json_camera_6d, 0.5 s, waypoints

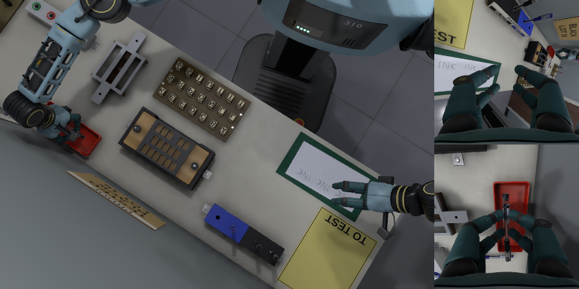R -411 -46 1120, 9 15 98, -57 82 -7, 3, tips 18 -10 130, 19 9 130, -19 9 130, -19 -9 130. L 303 123 979, -67 3 74, -73 -23 -64, 24, tips 19 20 131, 19 -20 131, -19 -20 131, -19 20 131. Base. Camera 1186, -1 -11 -99
{"right": {"position": [-0.411, -0.046, 1.120], "rotation": [0.819, 0.550, -0.162, -0.566, 0.821, -0.074], "gripper": 0.003, "thumb": [0.018, -0.010, 0.130], "index": [0.019, 0.009, 0.130], "middle": [-0.019, 0.009, 0.130], "ring": [-0.019, -0.009, 0.130]}, "left": {"position": [0.303, 0.123, 0.979], "rotation": [-0.147, 0.973, -0.176, -0.731, -0.227, -0.643], "gripper": 0.024, "thumb": [0.019, 0.020, 0.131], "index": [0.019, -0.020, 0.131], "middle": [-0.019, -0.020, 0.131], "ring": [-0.019, 0.020, 0.131]}, "base": [0.000, 0.000, 0.000]}

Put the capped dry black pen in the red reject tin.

{"right": {"position": [-0.415, -0.044, 1.134], "rotation": [0.811, 0.566, -0.150, -0.581, 0.810, -0.082], "gripper": 0.000, "thumb": [0.018, 0.015, 0.115], "index": [0.020, -0.029, 0.099], "middle": [-0.018, -0.028, 0.101], "ring": [-0.018, 0.027, 0.102]}, "left": {"position": [0.303, 0.123, 0.980], "rotation": [-0.148, 0.973, -0.175, -0.730, -0.227, -0.645], "gripper": 0.024, "thumb": [0.019, 0.020, 0.131], "index": [0.019, -0.020, 0.131], "middle": [-0.019, -0.020, 0.131], "ring": [-0.019, 0.020, 0.131]}, "base": [0.000, 0.000, 0.000]}
